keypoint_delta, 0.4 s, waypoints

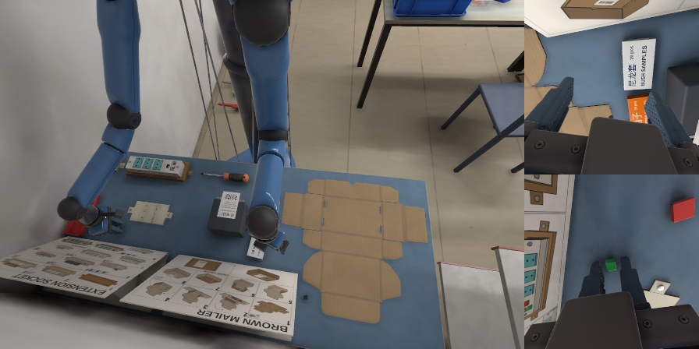R -642 902 250, 0 100 0, -29 0 96, 24. L -60 814 168, 0 100 0, -87 0 50, 94. Base. Camera 921, -9 89 44, 99 10 0

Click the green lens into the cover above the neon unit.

R500500500493500522507500476 B500500500
